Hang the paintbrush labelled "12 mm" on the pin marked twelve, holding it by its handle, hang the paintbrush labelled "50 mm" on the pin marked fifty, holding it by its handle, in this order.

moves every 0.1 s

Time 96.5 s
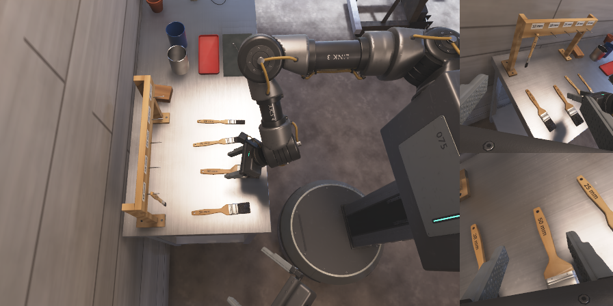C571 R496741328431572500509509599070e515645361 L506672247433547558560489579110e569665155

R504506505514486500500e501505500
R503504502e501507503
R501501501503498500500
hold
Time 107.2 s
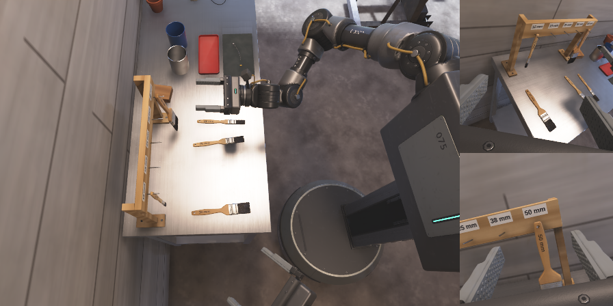C571 R472703373400491499499500600080e572697425 L506672247433547558560489579110e569665155

hold
R500500500
hold
hold
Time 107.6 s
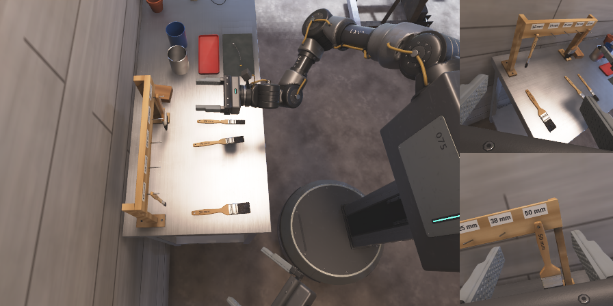C571 R472703373400491499499500600080e572697425 L506672247433547558560489579110e569665155

hold
hold
hold
hold
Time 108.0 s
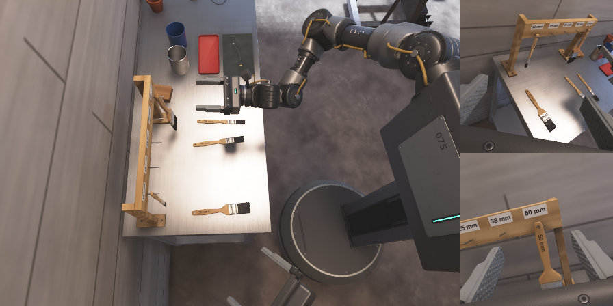C571 R472703373400491499499500600080e572697425 L506672247433547558560489579110e569665155

hold
hold
hold
hold
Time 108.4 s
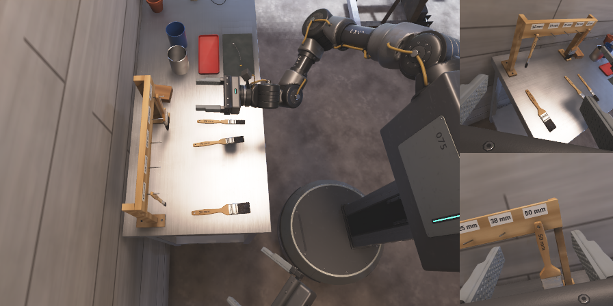C571 R472703373400491499499500600080e572697425 L506672247433547558560489579110e569665155

hold
hold
hold
hold
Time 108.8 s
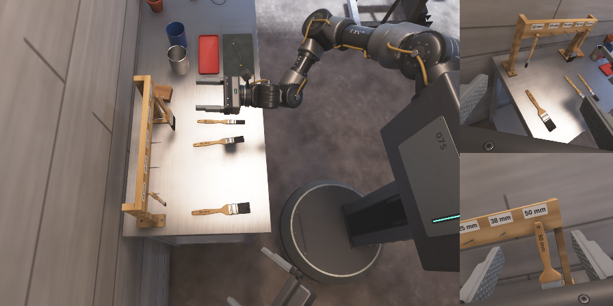C571 R472703373400491499499500600080e572697425 L506672247433547558560489579110e569665155

hold
hold
hold
hold
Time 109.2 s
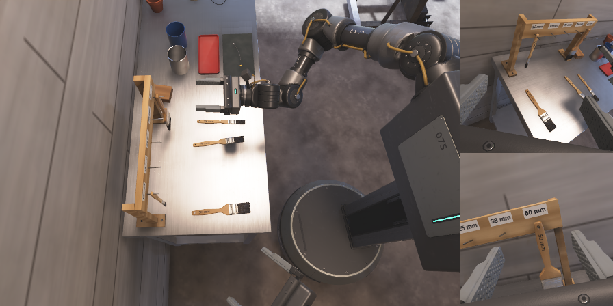C571 R472703373400491499499500600080e572697425 L506672247433547558560489579110e569665155

hold
hold
hold
hold
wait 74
done
